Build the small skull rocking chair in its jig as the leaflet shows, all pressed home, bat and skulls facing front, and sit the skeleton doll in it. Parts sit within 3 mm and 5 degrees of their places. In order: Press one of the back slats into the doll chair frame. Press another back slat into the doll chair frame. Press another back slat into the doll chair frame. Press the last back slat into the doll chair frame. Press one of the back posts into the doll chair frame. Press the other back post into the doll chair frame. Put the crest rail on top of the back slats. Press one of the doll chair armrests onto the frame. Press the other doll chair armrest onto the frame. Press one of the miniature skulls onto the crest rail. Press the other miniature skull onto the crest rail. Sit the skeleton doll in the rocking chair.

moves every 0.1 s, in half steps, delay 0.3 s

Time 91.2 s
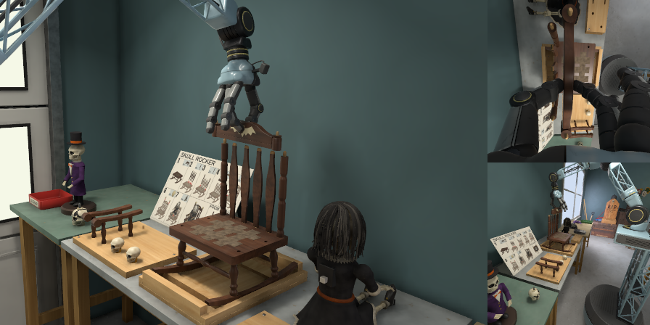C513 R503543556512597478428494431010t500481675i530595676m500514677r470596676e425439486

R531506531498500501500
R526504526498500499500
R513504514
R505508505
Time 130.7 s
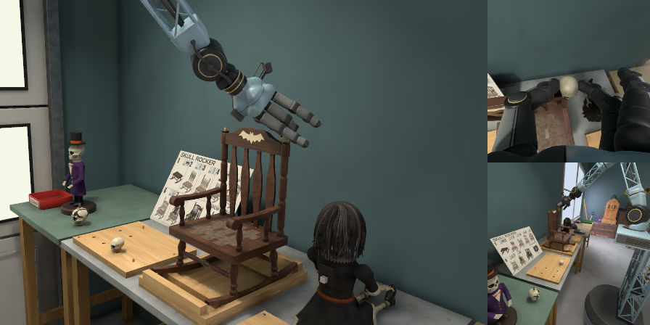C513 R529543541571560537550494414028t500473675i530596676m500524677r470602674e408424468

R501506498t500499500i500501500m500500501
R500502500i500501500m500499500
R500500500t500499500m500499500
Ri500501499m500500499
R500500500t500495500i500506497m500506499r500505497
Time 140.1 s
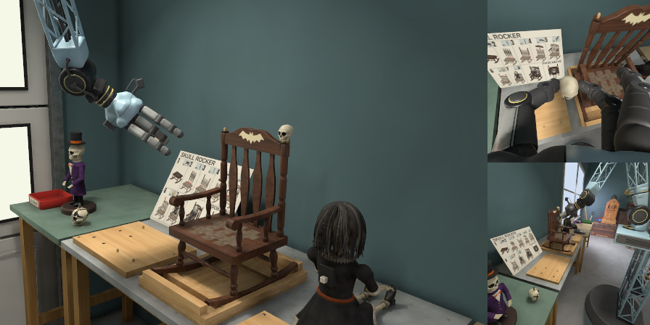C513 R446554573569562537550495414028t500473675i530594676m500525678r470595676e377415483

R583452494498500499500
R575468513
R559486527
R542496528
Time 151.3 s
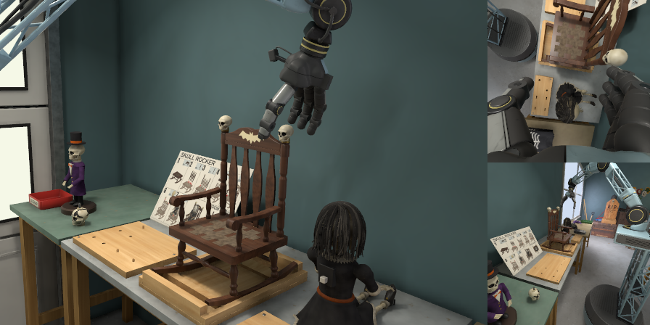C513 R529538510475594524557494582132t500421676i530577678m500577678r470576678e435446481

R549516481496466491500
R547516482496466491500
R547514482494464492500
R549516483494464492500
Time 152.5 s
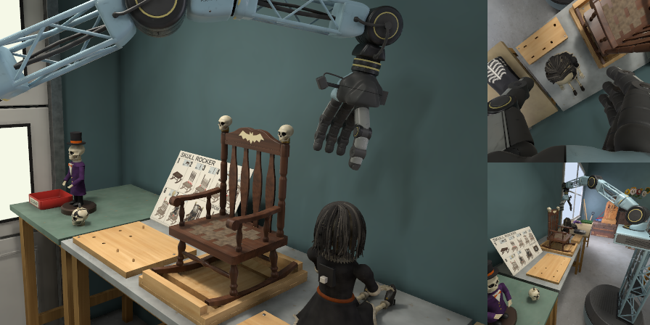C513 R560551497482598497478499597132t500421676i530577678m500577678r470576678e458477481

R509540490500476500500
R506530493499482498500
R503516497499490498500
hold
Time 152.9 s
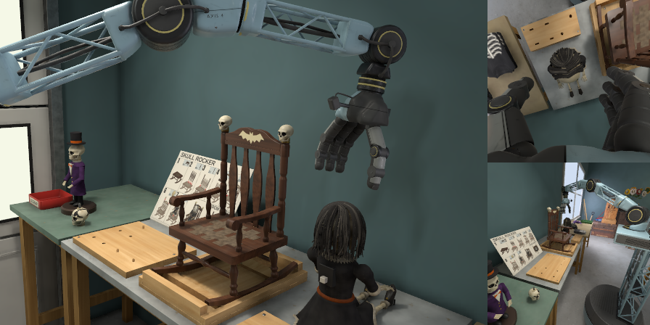C513 R563560495484598493456499590132t500421676i530577678m500577678r470576678e461483482

hold
hold
R500500500
hold
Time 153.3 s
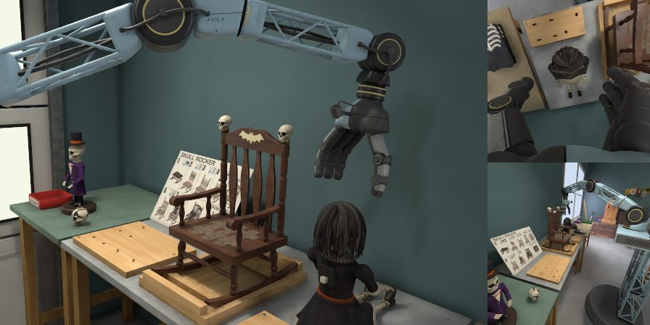C513 R564563494485598492452500588132t500421676i530577678m500577678r470576678e461483482

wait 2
R496516499t500501500m500499500
R492534498t500505500i500496500m500495500r500496500
R489550495m500494500r500495500
R489558495t500504500i500496500m500494500r500495500
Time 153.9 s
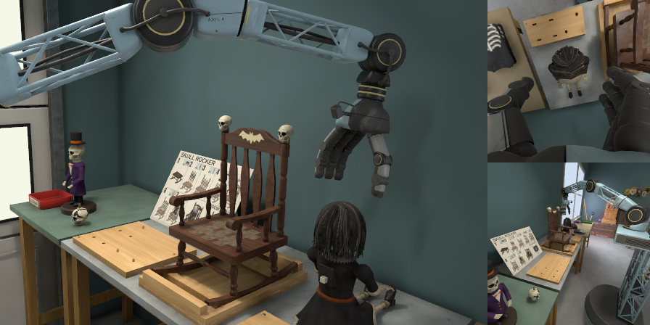C513 R564564494485599492452500588132t500421676i530577678m500577678r470576678e460483482

R489560495t500503500i500495500m500494500r500495500
R491556495m500494500r500495500
R491554495t500502500i500495500m500494500r500495500
R491552495t500503500i500495500m500494500r500495500
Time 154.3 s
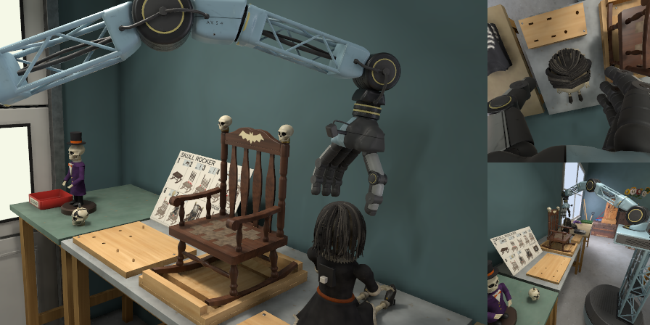C513 R562576493485598492452500588120t500426676i530572678m500570678r470571678e460482482

R493544496t500503500i500495500m500494500r500495500
R495532496t500504500i500495500m500494500r500495500
R497516497t500504500i500495500m500494500r500495500
Rt500502500i500495500m500499500r500495500
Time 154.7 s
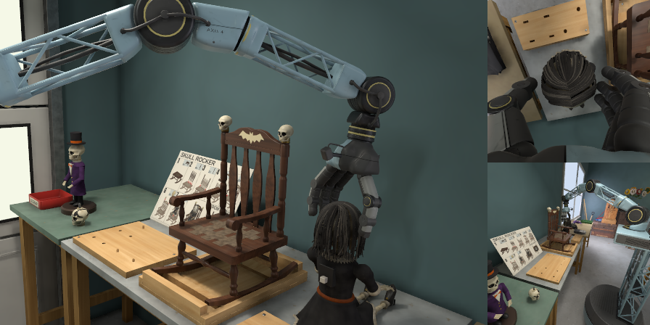C513 R560587492485598491452500588110t500429676i530566678m500562678r470565678e461484482

Rt500499500i500495500r500495500
Ri500495500r500495500
Ri500495500r500495500
Ri500495500r500495500
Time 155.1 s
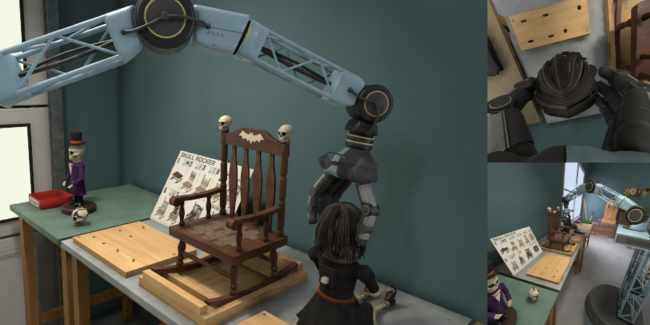C513 R559589491485598492452500588107t500430676i530560678m500561678r470559678e461484482

Ri500495500r500495500
Ri500495500r500495500
Ri500495500r500495500
Ri500495500r500495500
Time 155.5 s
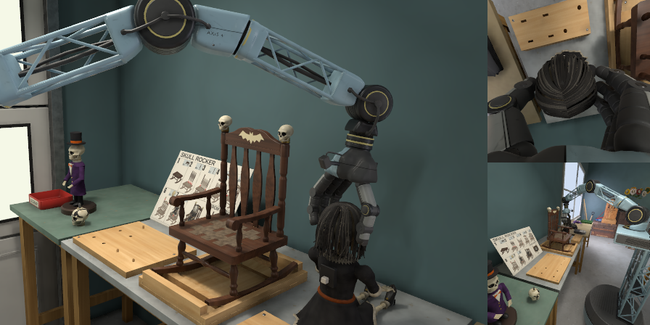C513 R559589492485598492452500588108t500429676i530554678m500561678r470553678e461484482

Ri500495500r500495500
Ri500499500r500495500
Rr500495500
Ri500501500r500499500
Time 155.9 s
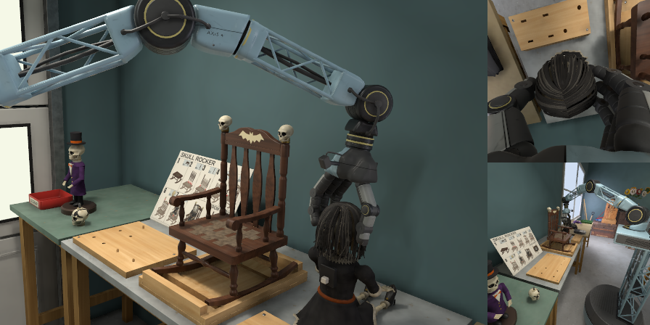C513 R559589492485598492452500588108t500429676i530550678m500561678r470547678e461484482

Rt500519501i500494500m500493501r500495500
Rt500531499i500488499m500487501r500489499
Rt500539497i500483498m500482500r500483498
Rt500536497i500481497r500482497
Rt500533496i500475496m500484498r500484497
R500496500r500483497
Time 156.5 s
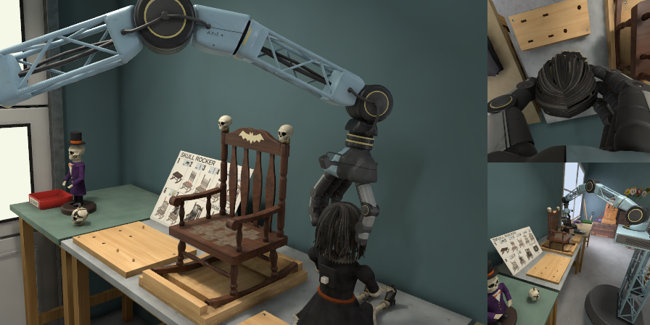C513 R559589491485598492452500588101t500434676i530551678m500558678r470546678e461484482

R500480500m500486499
R500460500m500487499
R500434500
R499414502
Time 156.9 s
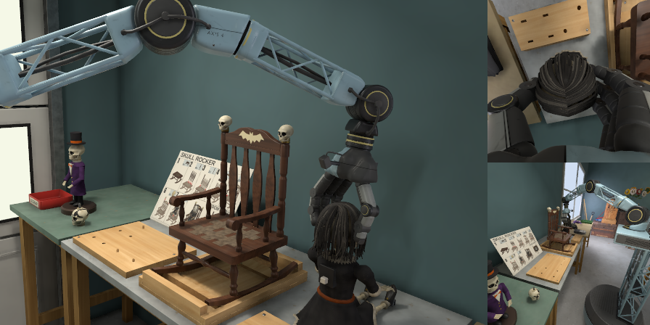C513 R559588491484598492452500588091t500438676i530551678m500553678r470543678e461484482

R500398500
R500388500
R497386497500506500500
R492390498500514500500e488472499
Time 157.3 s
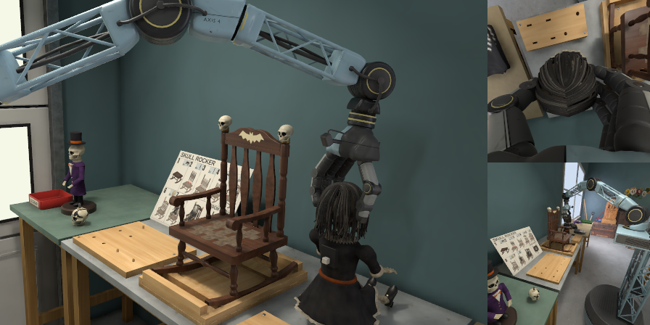C513 R560572492485599492452500588091t500439676i530551678m500553678r470543678e458477481

R488416497502524501500e487476501
R487442496502534501500e488478497
R485462496499538502500
R483464493499538502500
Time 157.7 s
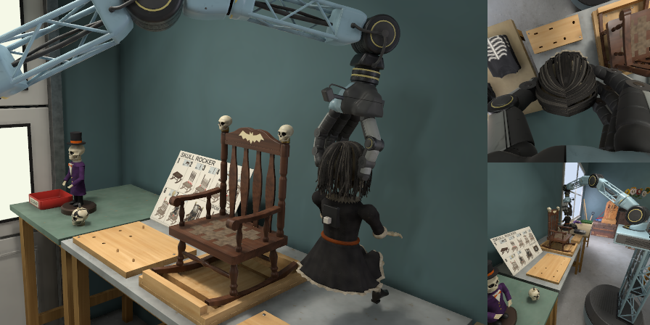C513 R558550491484599493461500592091t500439676i530551678m500553678r470543678e455471480

R482464497500538500500
R481464495500538500500
R483466495500536500500
R483466495500536500500
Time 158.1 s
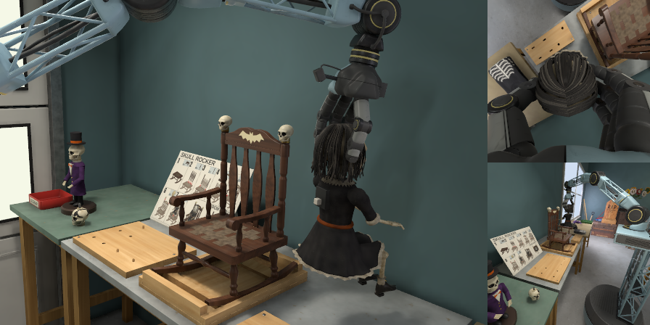C513 R555542490482598498489500599091t500439676i530551678m500553678r470543678e452466479

R483464495500538500500
R481464495500538500500
R481466495500536500500
R483466495501536498500
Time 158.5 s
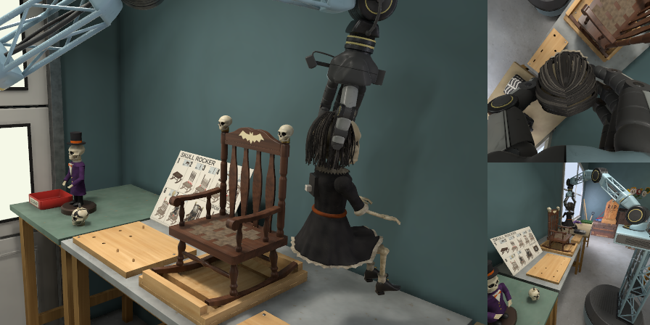C513 R551536490482598503518500598091t500439676i530551678m500553678r470543678e448460478

R482468497501538498500
R480470498500538500500
R479474502500536500500
R478480504500536500500
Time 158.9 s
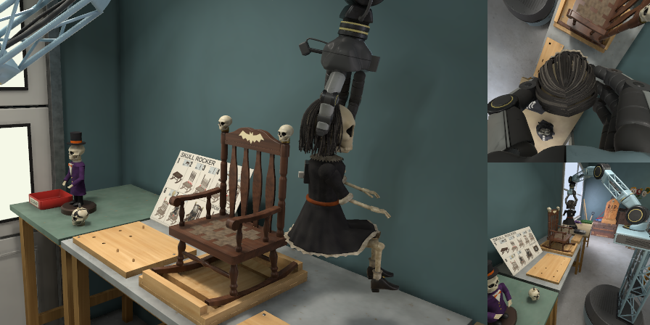C513 R547529489485598508545500589091t500439676i530551678m500553678r470543678e442453478

R476484506500538500500
R473486509500538500500
R472488511500536500500
R472490511500536500500
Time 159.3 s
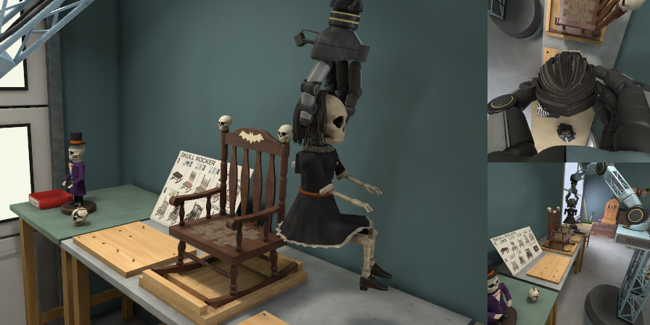C513 R542526490487598512569500573091t500439676i530551678m500553678r470543678e436447478

R474492511500538500500
R474490509500538500500e462474516
R472490511500538500500
R472490511498538499500
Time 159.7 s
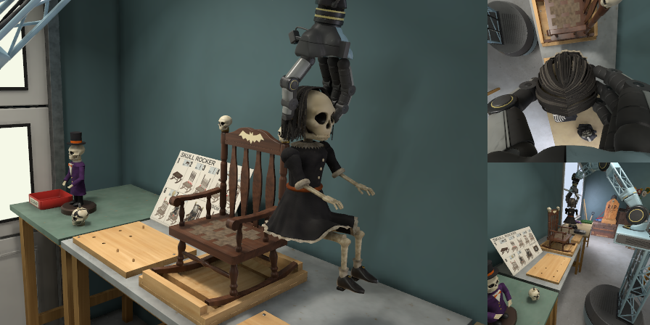C513 R537525492491598516587500550091t500439676i530551678m500553678r470543678e428440480

R472490511498536499500
R472490511500536500500
R472492511500538500500
R474492511500538500500
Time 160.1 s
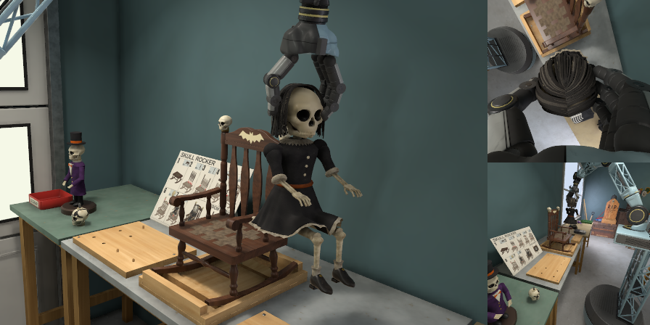C513 R531523495496598517597500523091t500439676i530551678m500553678r470543678e420434483

R473490513500536500500
R471490513499536502500
R470490517498538501500
R469492522498538499500
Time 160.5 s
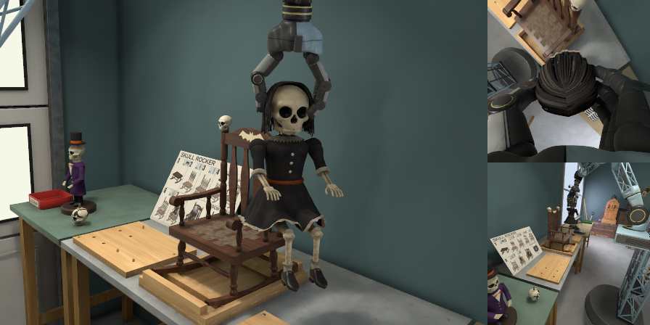C513 R526523497501598518600500494091t500439676i530551678m500553678r470543678e411429484

R464492533500536500500
R459494541500536500500
R454494552499538502500
R450496561498538501500
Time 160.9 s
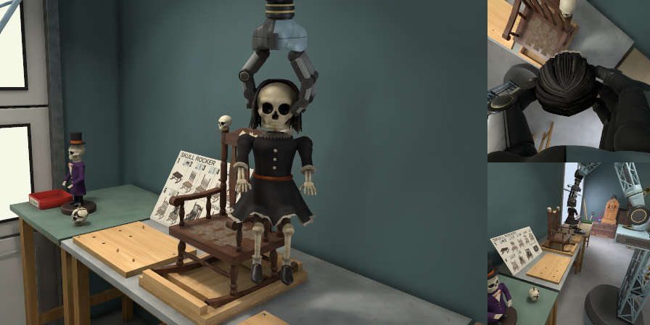C513 R519522502506598517594500466091t500439676i530551678m500553678r470543678e402425486

R446496572498536499500
R444498580500536500500e449488525
R443498586499538502500
R442498589499538502500
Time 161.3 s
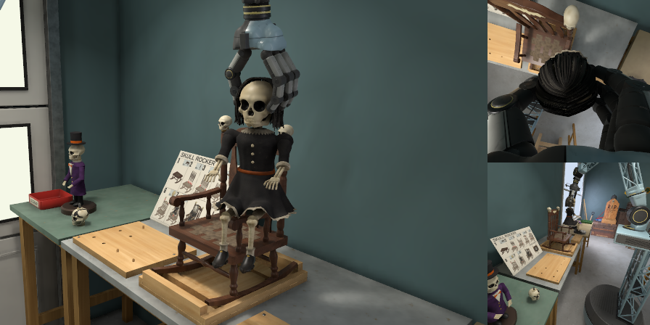C513 R509522515511598514581499441091t500439676i530551678m500553678r470543678e391421489

R443498584499534502500
R448496575499530502500
R461498556500524500500
R474498540500516500500
